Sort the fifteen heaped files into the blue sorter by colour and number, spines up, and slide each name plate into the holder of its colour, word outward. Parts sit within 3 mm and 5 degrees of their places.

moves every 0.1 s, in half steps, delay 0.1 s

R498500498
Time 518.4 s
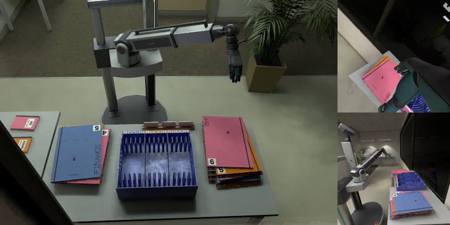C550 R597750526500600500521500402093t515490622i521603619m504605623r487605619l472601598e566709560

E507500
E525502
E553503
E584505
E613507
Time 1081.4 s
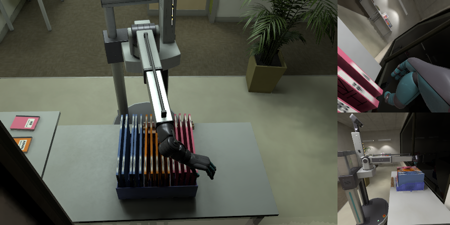C550 R546779389527592473596472503044t515518622i521577623m504577623r487578620l472579607e500738422

R497500508
hold
hold
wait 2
R500500502
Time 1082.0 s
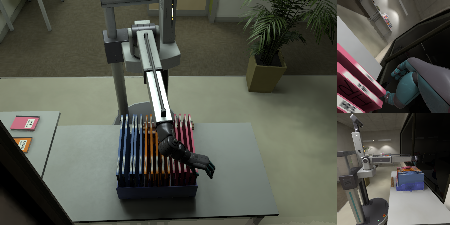C550 R546780390527592473596472503044t515518622i521577623m504577623r487578620l472579607e500738423

hold
R500500502
hold
hold
R498498500
Rt502500500
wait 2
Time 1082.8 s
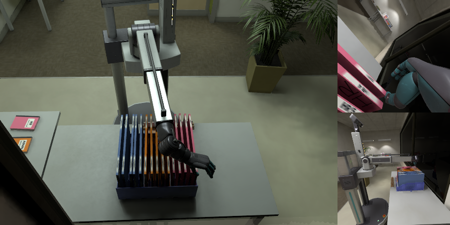C550 R546779390527592473596472503044t515518622i521577623m504577623r487578620l472579607e500738423

R498500502
R500500504
Rt502500501
hold
R498500500
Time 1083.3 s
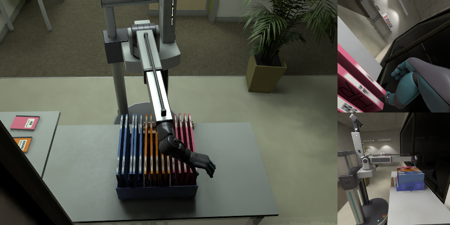C550 R546780391527592473596472503044t515518623i521577623m504577623r487578620l472579607e500738424

hold
Rt502500500
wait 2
R499486494
R499470488t502500499
R499458490t501500499
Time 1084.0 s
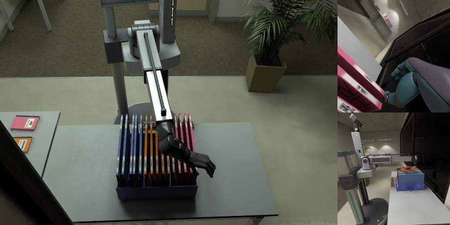C550 R546777390527592473596472503044t516518622i521577623m504577623r487578620l472579607e500735423

R498456496t499500500
R498468498
hold
Rt499500500
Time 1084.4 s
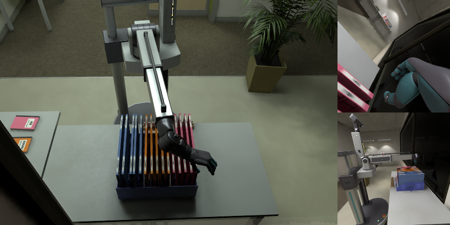C550 R546770389527592473596473503044t516518622i521577623m504577623r487578620l472579607e500730422

hold
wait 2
B498497500
B493490500
B485480500
